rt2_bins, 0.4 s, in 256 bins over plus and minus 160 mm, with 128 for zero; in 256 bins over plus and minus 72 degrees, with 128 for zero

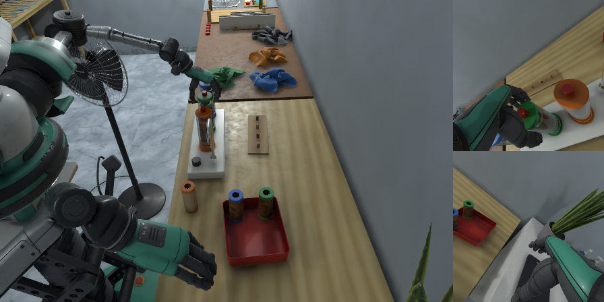R 421 -251 304, 0 0 -100, 100 0 0, 96, tips 15 -12 123, 21 106 124, 4 106 125, -13 107 122, -28 104 102. L 423 477 183, -2 0 -100, -99 -12 2, 69, tips 15 -5 125, 21 -88 126, 4 -88 126, -13 -89 122, -26 -87 110. Base. Camera 532 -521 806, -3 75 -66, 100 0 -4

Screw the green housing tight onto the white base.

0 128 128 128 128 128 128 0 128 128 128 128 128 128 128 128 128 128 128 128 128 128 128 128 129 129 129 127 203 73 128 128 128 128 128 128 128 128 128 128 128 128 128 128 128 128 128 128
